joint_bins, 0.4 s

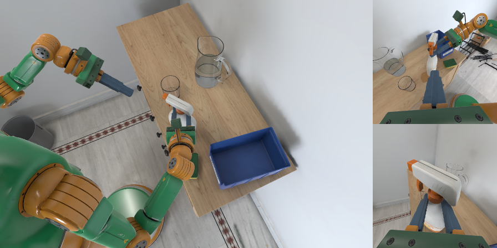R joints -17 17 25 118 -115 53 -44, 417 -233 1023, 85 34 -40, 38 -93 1, 30. L joints 47 16 -40 102 -110 79 -24, 383 -80 1099, 10 -77 -64, -99 -13 0, 0. Torso joints 920. Camera 117 -381 1673, 36 16 -92, 36 -93 -2

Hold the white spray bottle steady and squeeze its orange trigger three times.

145 107 133 121 70 115 164 0 128 129 128 129 128 128 128 1 128
